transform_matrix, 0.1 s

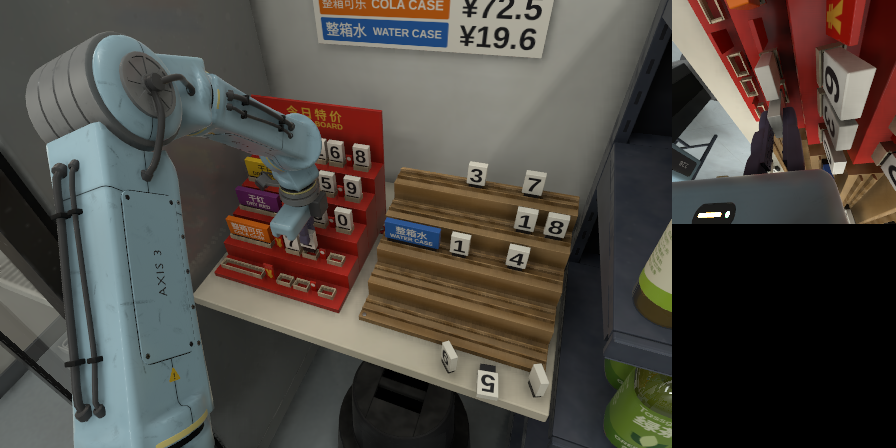R 568 166 108, 0 -1 -100, 100 0 0, 11. Base. Camera 78 -176 678, 63 36 -69, 41 -91 -11
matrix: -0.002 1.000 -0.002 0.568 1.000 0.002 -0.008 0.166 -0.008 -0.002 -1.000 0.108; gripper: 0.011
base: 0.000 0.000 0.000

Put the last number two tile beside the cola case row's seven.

matrix: -0.003 1.000 -0.003 0.568 1.000 0.003 -0.010 0.166 -0.010 -0.003 -1.000 0.106; gripper: 0.007
